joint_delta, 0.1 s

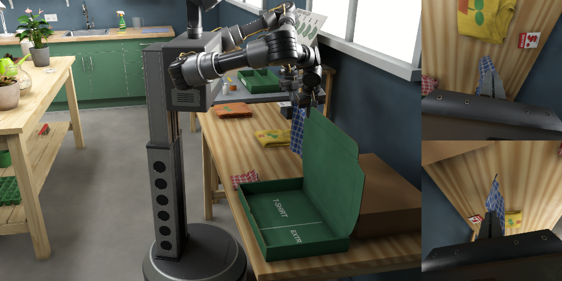R joints 111 18 -116 99 -48 18 65, 539 -57 1061, 2 33 -94, -93 -34 -14, 2. L joints 114 15 -111 117 -70 6 120, 476 115 1061, 14 2 -99, 93 34 14, 2. Torso joints 798. Base. Camera 459 -1657 1658, -19 89 -41, 98 20 -2

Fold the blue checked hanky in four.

R500500500500500500500498 L500500500500500500500503 B500500500
